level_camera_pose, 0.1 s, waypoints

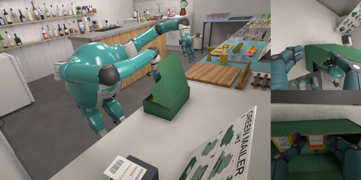R 118 467 822, 22 96 -15, 59 -1 81, 53, tips 0 -35 145, 12 35 147, -12 35 146. L 277 303 904, -3 71 -70, -60 -57 -56, 65, tips 0 42 145, 12 -40 146, -12 -40 147. Base. Camera 1326, -5 47 88, 99 11 0
R530617456522596485559499581053t500500500i500500500m500500500 L569576476497571430440443444065t500500500i500500500m500500500 B500500500

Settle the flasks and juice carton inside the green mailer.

R530620455523596486556499583054i500500499
